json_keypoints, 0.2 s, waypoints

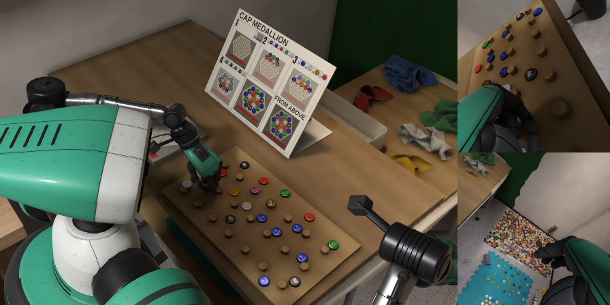R 409 -422 1225, 0 0 -100, 100 0 0, 96, tips 15 -12 123, 21 106 124, 4 106 125, -13 107 122, -28 104 102. L 396 194 887, 0 2 -100, -27 96 2, 0, tips 17 -38 106, 19 -52 108, 7 -44 74, -10 -40 66, -21 -39 60. Base. Camera -70 -586 1914, 41 58 -70, 82 -57 0
{"right": {"points": [408.6, -421.8, 1345.2, 350.9, -421.6, 1225.1, 466.9, -421.6, 1225.3], "thumb": [14.9, -12.0, 123.1], "index": [21.1, 105.6, 124.2], "middle": [3.9, 106.3, 125.3], "ring": [-12.5, 106.7, 121.6], "little": [-28.2, 104.4, 102.2]}, "left": {"points": [396.3, 191.1, 1006.8, 393.0, 203.5, 887.1, 398.4, 184.3, 886.6], "thumb": [17.3, -37.8, 106.5], "index": [19.4, -51.8, 108.3], "middle": [6.7, -43.6, 74.0], "ring": [-9.8, -40.2, 66.2], "little": [-21.4, -39.5, 59.6]}, "base": [0.0, 0.0, 0.000]}

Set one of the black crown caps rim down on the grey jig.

{"right": {"points": [408.7, -422.0, 1345.1, 351.0, -421.8, 1224.9, 467.0, -421.8, 1225.2]}, "left": {"points": [397.3, 180.5, 1007.5, 392.3, 198.7, 888.0, 400.9, 167.9, 887.2], "thumb": [17.3, -26.5, 107.5], "index": [17.3, -67.9, 107.7], "middle": [6.7, -43.7, 74.1], "ring": [-9.7, -40.1, 66.4], "little": [-21.2, -39.5, 59.7]}, "base": [0.1, 0.2, 0.000]}
